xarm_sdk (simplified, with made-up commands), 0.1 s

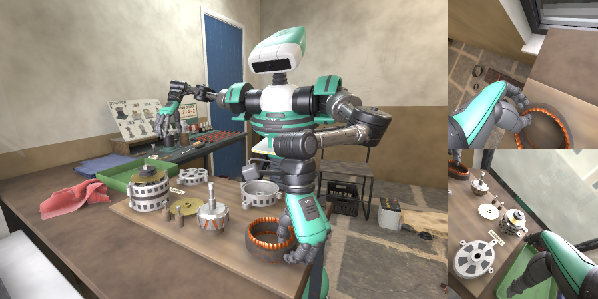R 402 -347 218, 0 -1 -100, 98 21 0, 96, tips 15 -12 123, 21 106 124, 4 106 125, -13 107 122, -28 104 102. L 637 241 50, -24 -38 -89, -46 -76 45, 16, tips 16 -30 124, 24 -61 125, 7 -60 126, -9 -41 66, -21 -39 59. Base. Camera 1018 360 371, -79 -56 -25, -57 82 -5
right.set_servo_cartesian([401.8, -347.0, 218.0, -179.8, 0.3, 102.3])
right.set_gripper_position(850)
right.move_thumb(15.0, -12.0, 123.1)
right.move_index(21.1, 105.7, 124.2)
right.move_middle(4.0, 106.3, 125.3)
right.move_ring(-12.5, 106.7, 121.6)
right.move_little(-28.1, 104.4, 102.2)
left.set_servo_cartesian([637.1, 241.4, 49.7, 153.1, 0.4, -31.4])
left.set_gripper_position(138)
left.move_thumb(15.5, -29.9, 124.1)
left.move_index(23.7, -60.9, 125.3)
left.move_middle(6.6, -60.2, 126.1)
left.move_ring(-9.4, -40.6, 65.9)
left.move_little(-21.2, -39.4, 59.4)
base.move(0.0, 0.0, 0.0)

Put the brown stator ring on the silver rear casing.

right.set_servo_cartesian([401.6, -347.2, 218.0, -179.8, 0.3, 102.3])
left.set_servo_cartesian([636.8, 240.8, 49.9, 153.1, 0.4, -31.4])
left.set_gripper_position(105)
left.move_thumb(15.0, -31.2, 124.2)
left.move_index(23.7, -55.9, 125.3)
left.move_middle(6.6, -61.4, 124.9)
left.move_ring(-9.5, -40.7, 66.5)
left.move_little(-21.0, -39.4, 59.4)
base.move(0.0, -0.1, 0.0)
